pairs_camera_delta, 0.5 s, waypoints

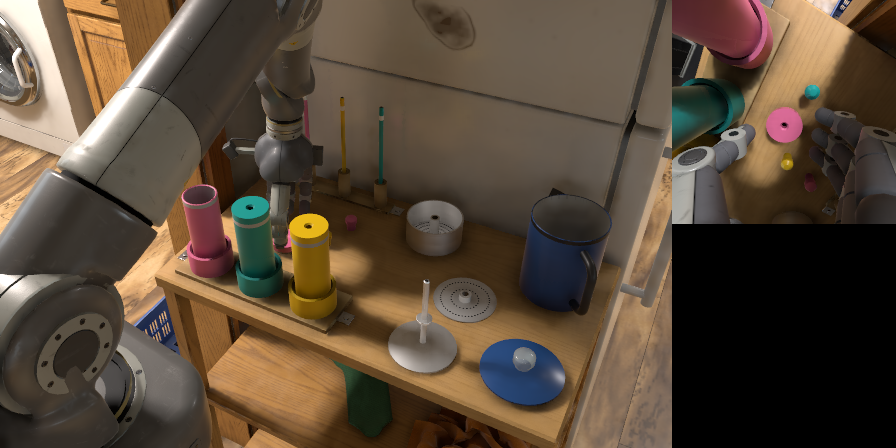R -92 -8 1236, -4 82 57, 7 -57 82, 76, tips 0 -51 176, 30 49 178, 0 49 178, -30 49 178. Base. Camera 823, -3 -78 -62

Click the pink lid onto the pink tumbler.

position x=+2 y=+29 z=+21 rotation rx=-0.1 ry=+0.0 rz=+0.0 grip=-18 thumb thumb_x=+0 thumb_y=+9 thumb_z=+0 index index_x=+0 index_y=-10 index_z=+0 middle middle_x=+0 middle_y=-10 middle_z=+0 ring ring_x=+0 ring_y=-10 ring_z=+0 | base forward=+0 left=+0 turn_left=+0.0
